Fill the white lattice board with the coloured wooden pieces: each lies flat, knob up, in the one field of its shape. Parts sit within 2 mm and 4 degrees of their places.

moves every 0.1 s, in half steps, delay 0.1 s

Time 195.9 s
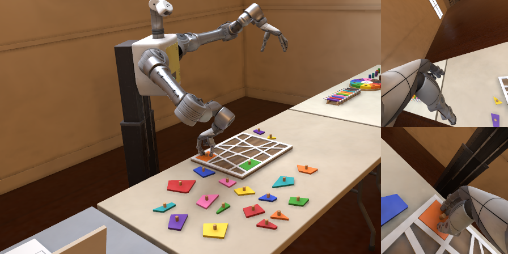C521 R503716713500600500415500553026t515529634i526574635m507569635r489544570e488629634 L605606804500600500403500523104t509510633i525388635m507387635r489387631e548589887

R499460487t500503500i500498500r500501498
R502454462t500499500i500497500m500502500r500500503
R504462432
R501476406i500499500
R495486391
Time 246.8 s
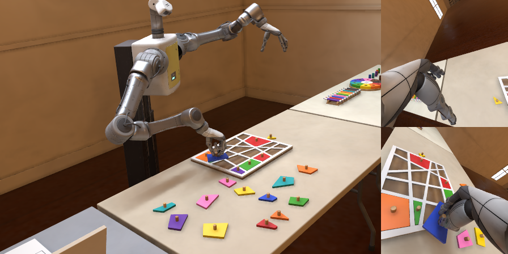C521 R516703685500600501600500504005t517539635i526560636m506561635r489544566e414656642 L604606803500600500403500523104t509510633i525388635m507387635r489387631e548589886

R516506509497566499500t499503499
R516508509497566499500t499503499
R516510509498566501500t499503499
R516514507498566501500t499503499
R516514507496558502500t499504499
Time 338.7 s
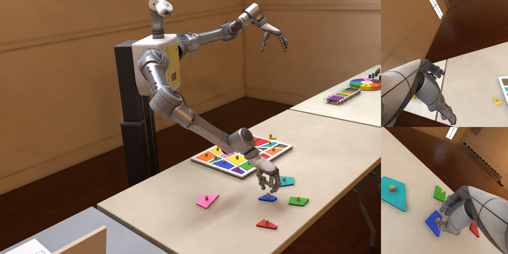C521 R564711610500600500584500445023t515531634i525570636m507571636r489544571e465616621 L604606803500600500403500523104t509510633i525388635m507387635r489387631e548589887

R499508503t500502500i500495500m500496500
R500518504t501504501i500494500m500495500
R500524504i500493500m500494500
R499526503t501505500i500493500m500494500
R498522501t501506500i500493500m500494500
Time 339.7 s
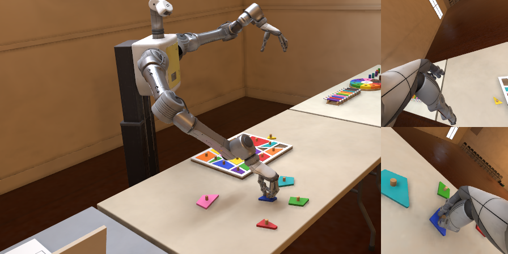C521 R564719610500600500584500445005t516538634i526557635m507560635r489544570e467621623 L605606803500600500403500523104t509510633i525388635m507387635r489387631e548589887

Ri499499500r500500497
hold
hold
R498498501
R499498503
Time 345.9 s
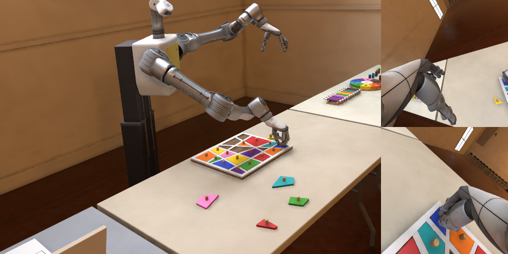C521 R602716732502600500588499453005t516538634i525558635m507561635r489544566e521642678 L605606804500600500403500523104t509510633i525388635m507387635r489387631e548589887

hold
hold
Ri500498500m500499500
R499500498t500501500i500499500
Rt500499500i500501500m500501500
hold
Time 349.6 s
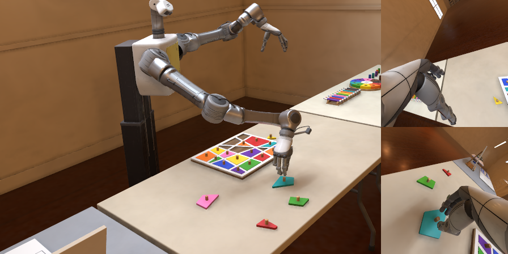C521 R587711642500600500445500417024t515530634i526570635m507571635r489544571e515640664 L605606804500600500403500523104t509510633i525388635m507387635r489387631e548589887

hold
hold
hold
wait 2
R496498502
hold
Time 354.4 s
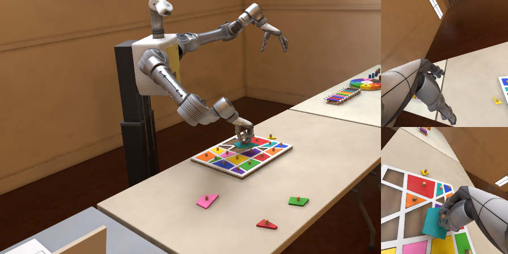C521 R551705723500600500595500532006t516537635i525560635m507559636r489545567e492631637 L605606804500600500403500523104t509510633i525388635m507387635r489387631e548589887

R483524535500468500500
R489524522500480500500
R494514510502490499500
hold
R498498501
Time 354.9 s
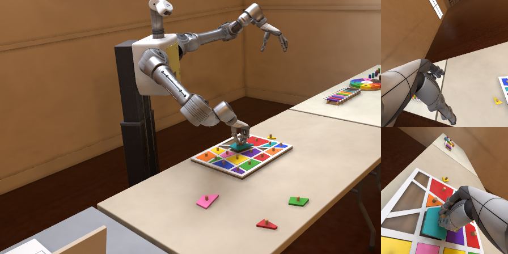C521 R548711729500600500586500551006t516537635i525560635m507559636r489545567e494632639 L605606804500600500403500523104t509510633i525388635m507387635r489387631e548589887

R498498501501500502500
hold
R499498498500500500500
R499500498
R496502497499498503500
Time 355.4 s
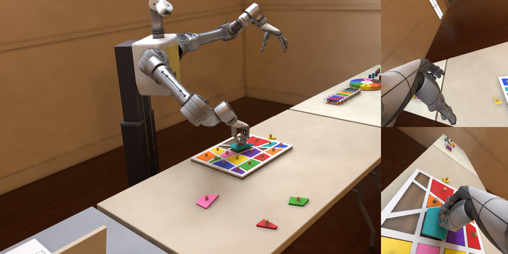C521 R548711729500600500586500551006t516537635i525560635m507559636r489545567e494632639 L605606804500600500403500523104t509510633i525388635m507387635r489387631e548589887

R495504498497494506500
R496506500495494507500e524480507
R496506500495496507500
R500506500
R501506502499500503500
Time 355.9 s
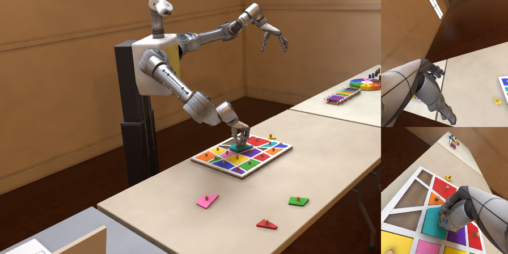C521 R548712729495600497584506554006t516537635i525560635m507559636r489545567e498629640 L605606804500600500403500523104t509510633i525388635m507387635r489387631e548589887

R505506502
R507504501
R504506500503500496500
R499508498504500491500
R495508496504500491500
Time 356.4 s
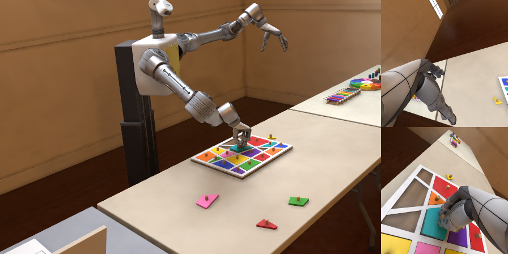C521 R549715730495600498584505554006t516536635i525559635m507558635r489545567e497632640 L605606804500600500403500523104t509510633i525388635m507387635r489387631e548589887

R494508497502500492500
R495506498502500495500
hold
hold
Rt500503499i500499500m500499500r500500499
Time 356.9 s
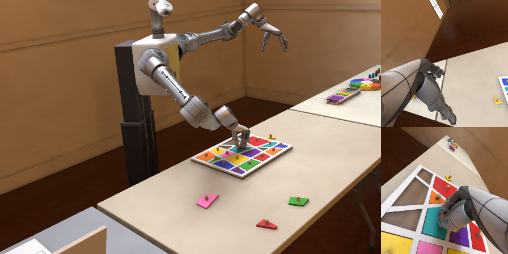C521 R548716729500600500584500555006t516537635i526560636m507558636r489545567e493634640 L605606804500600500403500523104t509510633i525388635m507387635r489387631e548589887

Rt500501500m500499500
Rt500499500i500501500m500501500r500500501
Rr500500501
Rt500499500i500501500m500501500
Rt500498500i500501500m500502500
Rt499496500i500503500m500504500
Rt499492500i500507500m500509500r500500501
Rt498490500i500508500m500510500r500499502
Rt498491500r500499503
Rt499493500
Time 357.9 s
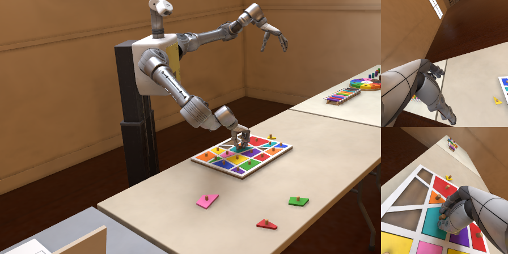C521 R548716729500600500584500555023t515529634i526569635m507569635r489544569e493634640 L605606804500600500403500523104t509510633i525388635m507387635r489387631e548589887

hold
R497498499t500498500i500501500
R497482499t500501500
R498464496500502500500t500502500
R489454476500514500500t500505499i500498499m500498499r500500499e491470480
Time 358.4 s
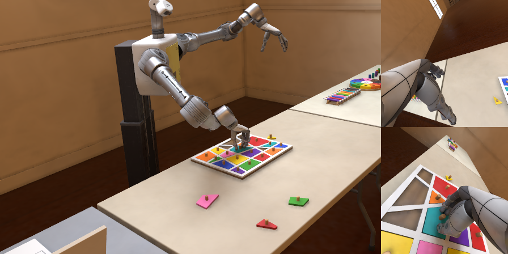C521 R548714729500600500584500554029t514526634i526570635m507571635r489544571e494632639 L605606804500600500403500523104t509510633i525388635m507387635r489387631e548589887

R478456453500526500500t500502500i500500501m499500500r500500501e466474466
R468466424502540499500i500501500r500500501e437482457
R459480404500550500500t500502500i500499500m500499500r500500499
R456492394500556500500t500501500i500500499m501500500r499500500
R456496394500558500500r500500501
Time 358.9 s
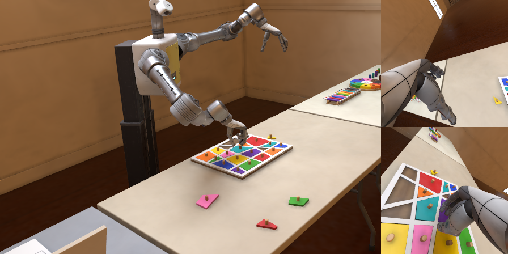C521 R541705711500600500597500524024t515529634i526570635m507570635r489544571e476628628 L604606804500600500403500523104t509510633i525388635m507387635r489387631e548589887

R456500394498558501500t500503500i500499500m500499500r500500499e423488472
R457500396498556501500r500500497e431480474
R456500394497556499500e434478479
R456500394497558499500t500499500i500502500m500502500r500500502e438476482
R456500394498558501500m500502500e443472483
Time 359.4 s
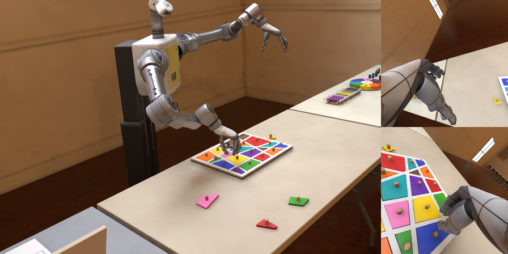C521 R529705683500600500596500472020t516532634i526569635m507569635r489543569e456623621 L605606803500600500403500523104t509510633i525388635m507387635r489387631e548589887

R456502394498558501500e448470485
R456500394498558501500e455468488
R456500394498558501500e460464490
R456500394498556501500e467464493
R456500394497558499500e469466494
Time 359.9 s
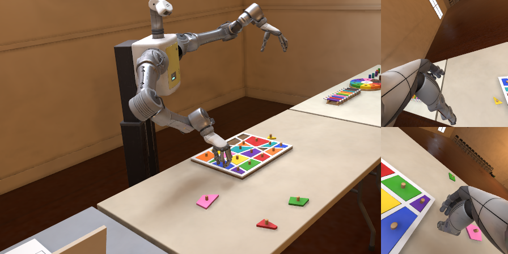C521 R518705655500600501568501427024t515530634i526571635m507571635r489544571e443613618 L605606803500600500403500523104t509510633i525388635m507387635r489387631e548589887

R456500394498558501500e477464495
R456500394498558501500
R457504396498556501500
R458508398498556501500
R463514411498548501500
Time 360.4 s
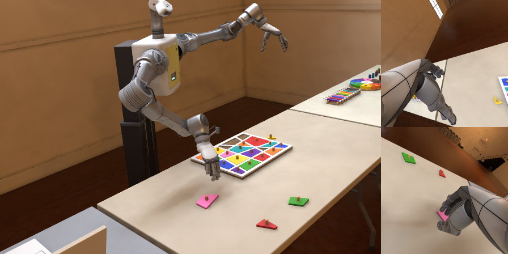C521 R506706627500600501522501403024t515530634i526571635m507571635r489544571e436604617 L605606803500600500403500523104t509510633i525388635m507387635r489387631e548589886

R469518428498540501500
R477522451498528501500
R486522471500516500500
R493512488499508498500
hold
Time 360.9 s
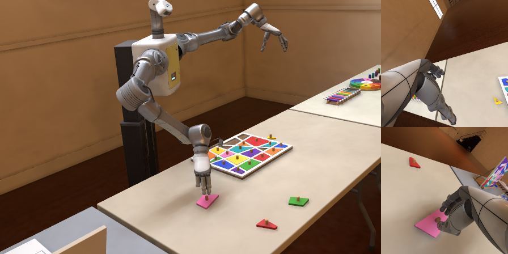C521 R500711612500600501495501400024t515530634i526571635m507571635r489544571e436605617 L605606803500600500403500523104t509510633i525388635m507387635r489387631e548589886

R498498501498500501500
hold
hold
R499508503t500501500m500498500
R499518503t501504500i500497500m500495500e512512500
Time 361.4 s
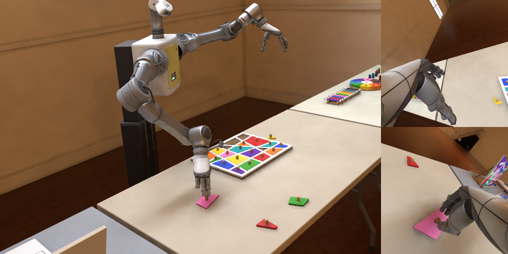C521 R500712611500600500494500400024t515530634i526571635m507571635r489544571e436606617 L605606803500600500403500523104t509510633i525388635m507387635r489387631e548589886

R499526503m500495500
R499526503t501504500i500496500m500495500
R497522504i500496500m500495500
R498514501t500503500i500496500m500495500
R498506501t500503500i500496500m500495500
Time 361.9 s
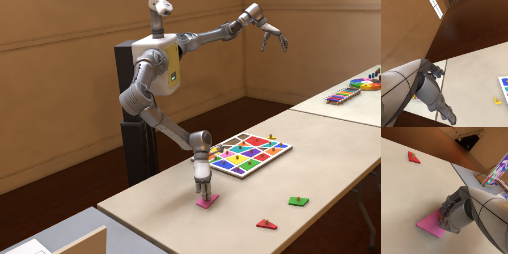C521 R500718612500600500494500400012t516536634i526566635m507563635r489544571e438610618 L605606803500600500403500523104t509510633i525388635m507387635r489387631e548589887

Rt500503500i500496500m500495500
Rt500499500i500496500m500500499
Ri500496500m500500499
Ri500496500
Ri500495500
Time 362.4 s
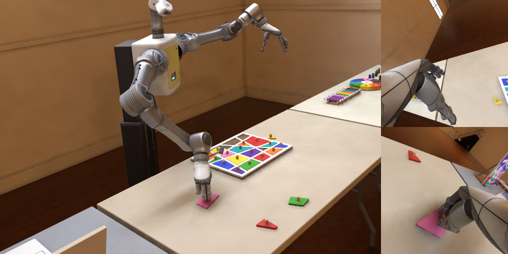C521 R500719612500600500494500400008t516536634i526560635m507560635r489544571e438611618 L605606803500600500403500523104t509510633i525388635m507387635r489387631e548589887

Rt500501500i499500500
Rt500504499i499500499m500499499r500500498
Rm500499500r500500497
Rt500504499i500498499r500500497
Rm500498500r500501497
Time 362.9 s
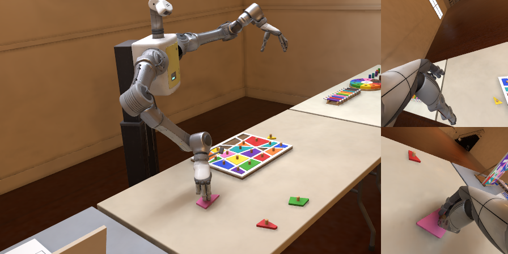C521 R500719612500600500494500400007t516536634i525559635m507560635r489544569e438611618 L604606803500600500403500523104t509510633i525388635m507387635r489387631e548589887

R499496503t500503500
R499482503
R499464507500496500500t500503499
R506448527500486500500
R511442549500472500500
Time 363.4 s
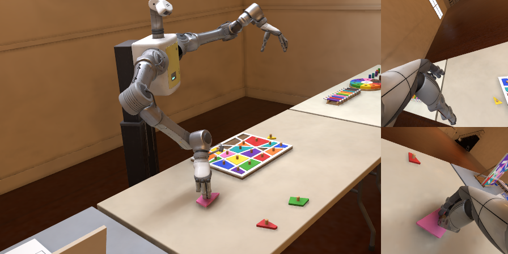C521 R500714613500600500497500400006t516537634i526559635m507559635r489545567e436606617 L605606803500600500403500523104t509510633i525388635m507387635r489387631e548589887

R520446574500458500500
R524458594500446500500
R527474604500440500500
R527486608502436499500e512514500
R528494610502436499500
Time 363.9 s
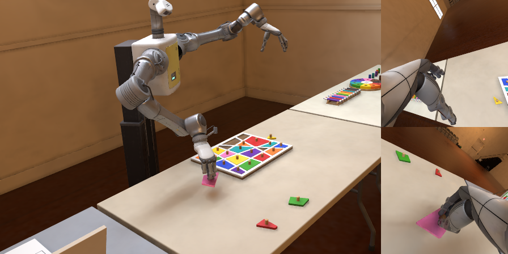C521 R506703632499600499535499406006t516536634i526559635m507559635r489545567e435604617 L604606803500600500403500523104t509510633i525388635m507387635r489387631e548589887

R529498612502436499500
R528500610502436499500
R528500610502436499500
R529500612502434499500e537532505
R529500612502434499500
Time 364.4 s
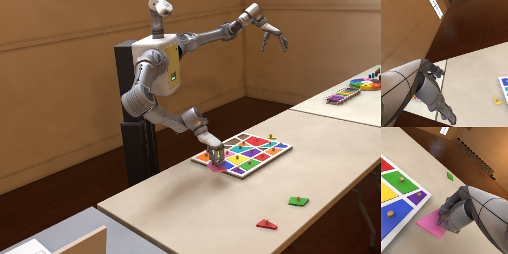C521 R515703664500600499585500447006t516536634i526559635m507559635r489545567e443614618 L604606803500600500403500523104t509510633i525388635m507387635r489387631e548589886

R529500612503436501500
R528500610503436501500
R528498610502436499500e564528513
R528498610502436499500t499503499i500499500m499498498e575522516
R530500609500434500500e584520520
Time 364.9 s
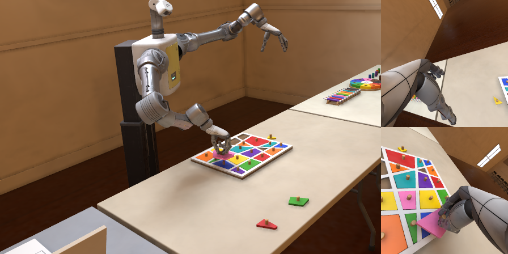C521 R522703690500600499600500498006t516536634i526559635m507559635r489545567e454621620 L605606803500600500403500523104t509510633i525388635m507387635r489387631e548589886

R530500609500434500500e591516525
R529498612503436501500t499503500m500498500e601508531
R529498612503436501500t499503500e610498538
R528500610503436501500t499503500e617490547
R528500610503436501500t499503499
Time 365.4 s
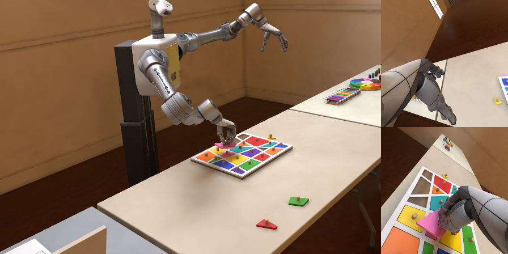C521 R531703723500600499581500559006t516537634i526559635m506559635r489545567e485624630 L605606803500600500403500523104t509510633i525388635m507387635r489387631e548589886

R530504609501436502500t499503499
R529510607500436500500t499503499
R526518593500446500500t499503499
R521522575502456499500t499503499
R513524552503470501500t499503499
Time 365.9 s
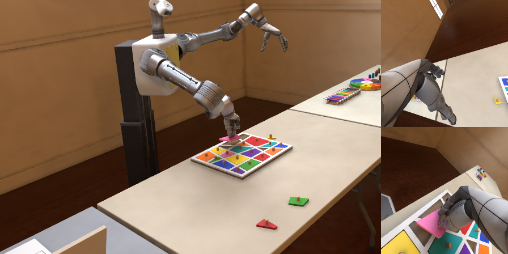C521 R539706749500600499538501592006t516537634i526559635m506559635r489545567e515618651 L605606804500600500403500523104t509510633i525388635m507387635r489387631e548589887

R507524530501482502500t499503499
R502516512500492500500t499503499
Rt499503499
Rt498503499
Rt498503499
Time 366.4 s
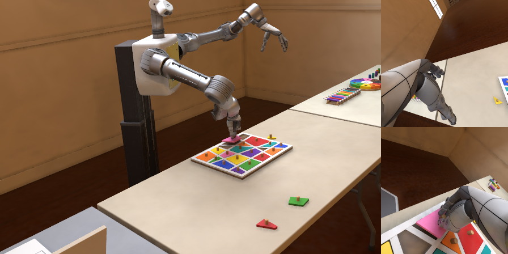C521 R541711755500600500526501596006t516537634i526559635m506559635r489545567e519618656 L605606804500600500403500523104t509510633i525388635m507387635r489387631e548589887

Rt498503499
Rt498503499
R497500499503498496500t498503499
R496504497506496490500t498503499m500499499
R495506496508496486500t498503500
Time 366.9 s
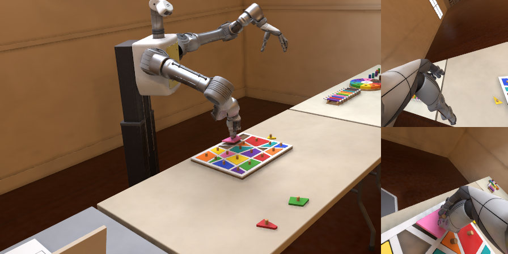C521 R541711755503600502525498597006t516537634i526559635m506559635r489545567e517620655 L605606804500600500403500523104t509510633i525388635m507387635r489387631e548589887

R493504495509498484500t498503499
R493502495507500484500t498503499
R494504497504500491500t498503499
R495506498503500496500t498503499
R492506498t498503499e495506498
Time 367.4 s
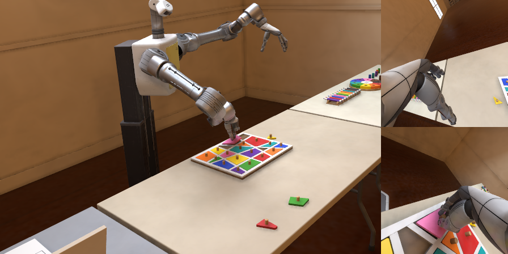C521 R540713755513599507524490597006t516537634i526559635m506559635r489545567e509629650 L605606804500600500403500523104t509510633i525388635m507387635r489387631e548589887

R492506498499500503500t498503500e510490506
R498508501494500510500t498502500e532474521
R504510503491500516500t498503499
R505510504490500519500t498503499
R505508504492500514500t498503499
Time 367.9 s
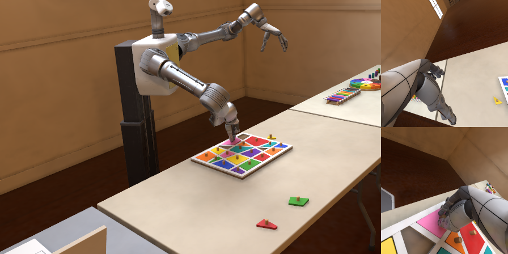C521 R540716755503600502524498597006t516537634i526559635m506559635r489545567e517623655 L605606804500600500403500523104t509510633i525388635m507387635r489387631e548589887

Rt498503499
Rt498503499
Rt498503499
Rt498503499
Rt499502500
Rt499500500i500499500m500499500
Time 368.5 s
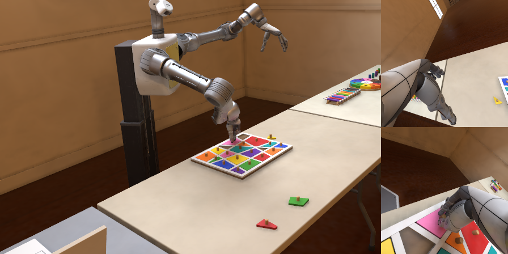C521 R540716755500600500524500597007t516536634i526559635m506560635r489545567e519620657 L605606804500600500403500523104t509510633i525388635m507387635r489387631e548589887

Rt500499500i500501500m500501500
hold
Rt500499500i500502500m500502500
Rt500498500i500502500m500502500
Rt499494500i500506500m500505500
Rt498490500i500510500m500509500r500499502
Rt498490500i500510500r500499503
Rt499492500i500506500r500499503
R499492498i500502500r500500502
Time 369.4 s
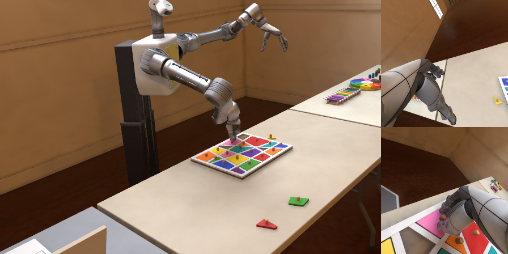C521 R540716755500600500524500597026t515527634i526570635m506569635r489544569e519620657 L605606804500600500403500523104t509510633i525388635m507387635r489387631e548589887

R499476498t500500501m500501501r500500502
R498460488500504500500t500504500r500500501
R500454466500514500500t501506499m500499500r500500499
R501460440501526502500t501503500m501500500r500500501
R505472413500538500500t500502500m500499499r500500501
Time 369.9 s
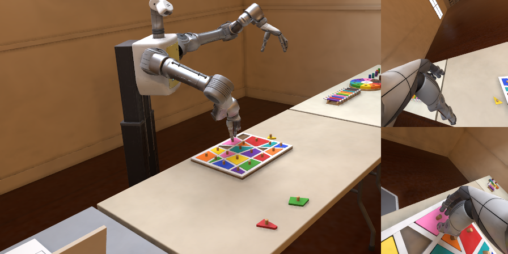C521 R541708751500600500531500595025t515529634i526571635m507570635r489543570e515615649 L605606804500600500403500523104t509510633i525388635m507387635r489387631e548589887

R507484396500546500500t500502500r500500498
R506494390500548500500t500501500m500501500r500500499
R506498390500548500500t500503500m500499500e405508436
R506500390500550500500m500499500r500500499e407504444
R506500391499550498500t500499500m500501500r500500501e412502452
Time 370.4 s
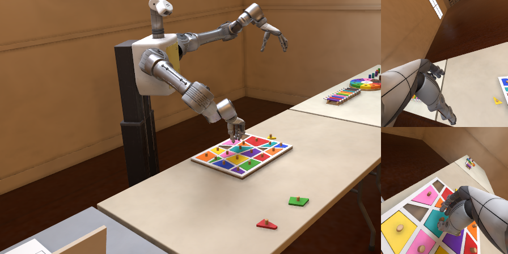C521 R543705723499600500568500574022t515532634i526571635m507569635r489543570e489617630 L604606803500600500403500523104t509510633i525388635m507387635r489387631e548589887

R506500391499548498500t500498500
R506498391499548498500
R506500391500548500500
R506500391500548500500
R507500393497548499500
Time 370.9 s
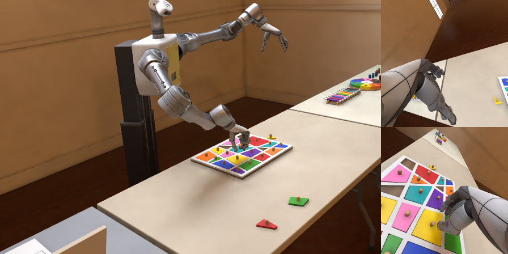C521 R545705693500600501593500537024t515530634i526571635m507571635r489543571e468616622 L604606803500600500403500523104t509510633i525388635m507387635r489387631e548589887

R507500393497548499500e459488488
R507500393499548498500e467484491
R507498393499548498500e471488493
R506498394498548501500
R507498393498548501500
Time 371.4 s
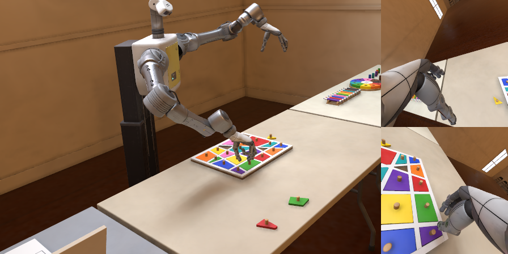C521 R547705664500600501600500492024t515530634i526571635m507571635r489543571e458612619 L605606803500600500403500523104t509510633i525388635m507387635r489387631e548589887

R507500393500548500500
R507500393499548498500
R506498394497548499500e499492498
R507498393497548499500
R508498395498548501500
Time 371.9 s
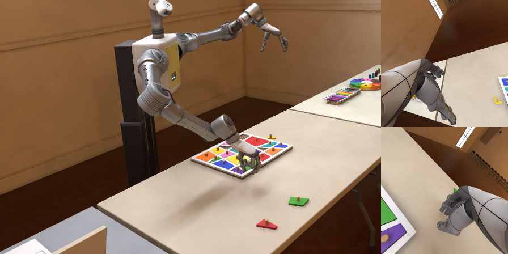C521 R549705635500600501586500450024t515530634i526571635m507571635r489543571e455610618 L604606803500600500403500523104t509510633i525388635m507387635r489387631e548589887

R507498396498548501500
R507498393498548501500
R507498393498548501500e528508505
R508498395497548499500e533510507
R508498395497548499500e537516509
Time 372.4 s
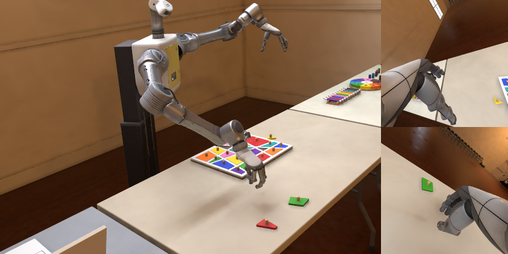C521 R551705605500600501556501417024t515530634i526571635m507571635r489543571e459611619 L604606803500600500403500523104t509510633i525388635m507387635r489387631e548589887

R507500396498548501500e543522513
R508500395498548501500e553526517
R509504397498548501500e563534523
R510510406497544499500e568540529
R509516420497538499500
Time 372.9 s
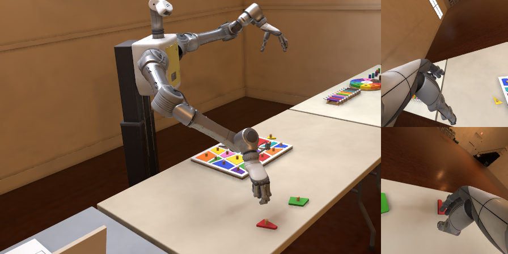C521 R553706576500600501514501401024t515530634i526571635m507571635r489543571e472618623 L604606803500600500403500523104t509510633i525388635m507387635r489387631e548589887

R506518440498528501500
R504520461498518501500
R503516480496510500500
hold
R500500504498500501500
